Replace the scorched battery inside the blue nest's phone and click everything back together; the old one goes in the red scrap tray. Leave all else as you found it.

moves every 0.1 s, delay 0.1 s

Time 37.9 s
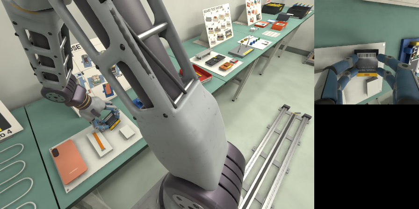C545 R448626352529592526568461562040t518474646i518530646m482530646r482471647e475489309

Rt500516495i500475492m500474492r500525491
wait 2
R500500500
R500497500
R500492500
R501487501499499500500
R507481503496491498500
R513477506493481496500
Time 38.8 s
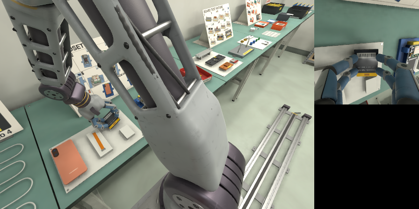C545 R449623352529592525568461563040t518473646i518529646m482529646r482471647e477488308

R519481509490473495500
R522489510488469495500
R522495510488467495500
R520498509488467495500
R519500509488467496500
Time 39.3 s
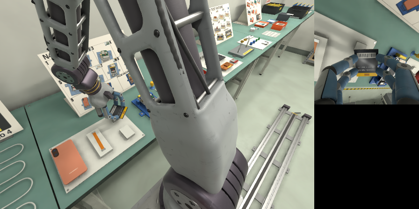C545 R458615357525594522526472593040t518473646i518529646m482529646r482471647e489482307

R519500509489466496500
R518500508490465497500
R517500508490465497500
R517499508491466497500
R517500508491466498500
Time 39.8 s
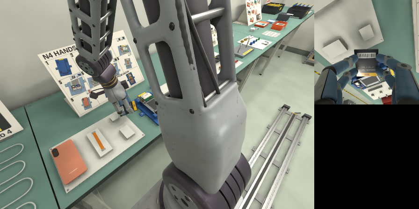C545 R468615361518597516463492592040t518473646i518529646m482529646r482471647e496480309

R517500508491465498500
R517500508492465498500
R517499508492465499500
R518500508493465499500
R518500508493465500500
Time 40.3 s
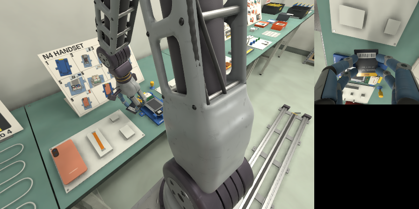C545 R477615365512599510414505551040t518473646i518529646m482529646r482471647e503479311

R518500508493465500500
R518499509494464500500
R519500509495464501500
R521500509495464502500
R523502510495465502500
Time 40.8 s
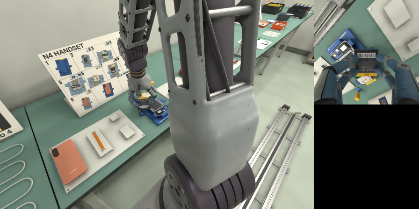C545 R487615370506600505401506486040t518473646i518529646m482529646r482471647e508479314

R524505511496466502500
R522509510497469502500
R515511507498480501500
R507511503500491500500
hold
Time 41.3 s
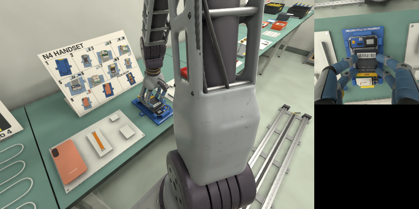C545 R497618375500600500423500436040t518473646i518529646m482529646r482471647e513481320

R500502500
hold
hold
R500500500499499500500
R499502501
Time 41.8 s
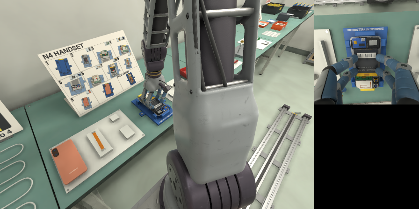C545 R498620375500600500425500434040t518473646i518529646m482529646r482471647e513481321

R500503501
R500503501
R500503500
R500503500
R500502500
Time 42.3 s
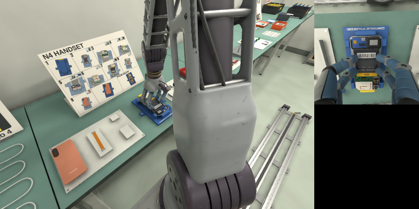C545 R498622376500600499426500433040t518473646i518529646m482529646r482471647e513482323

hold
hold
R500501500500499501500
hold
R500501500500500500500
hold
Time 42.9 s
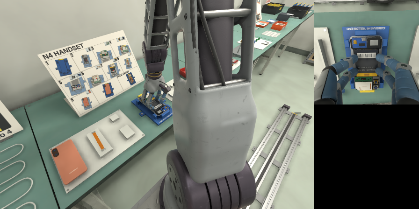C545 R498622376499600500426499433040t518473646i518529646m482529646r482471647e513482323

hold
R500502500m500475492r500525492
Rt500510497i500482495m500482495r500519495
Rt500500499i500495499m500495499r500505499
Rt500493500i500504500m500504500r500496500
Rt500492500i500506500m500506500r500495500
Rt500492501i500507501m500507501r500494500
Rt500497501r500494501
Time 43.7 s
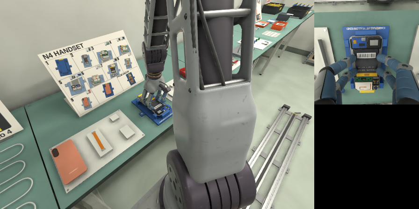C545 R498622376500600500426500433049t518467646i518533646m482532646r482468646e513482323

R500500500i500501500m500501500r500496500
R500499500r500499500
R500495500r500501500
R500489500
R500483500
